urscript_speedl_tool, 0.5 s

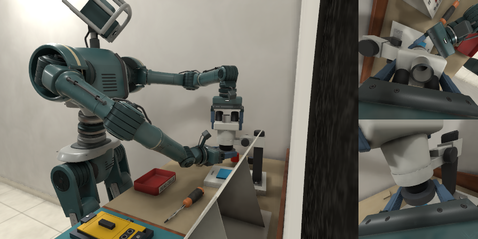R 189 294 847, 83 10 54, 55 0 -84, 73. L 187 189 846, 0 100 0, -97 0 25, 96. Base. Camera 418, 0 18 98, 100 2 0

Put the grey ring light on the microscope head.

speedl(in_tool([0.000, 0.000, -0.001, 0.39, -0.01, -0.05]), a=5) # right
rq_move(96) # right
speedl(in_tool([-0.001, 0.000, 0.000, -0.01, 0.00, 2.05]), a=5) # left
rq_move(56) # left
set_base([0.000, 0.000, 0.000])
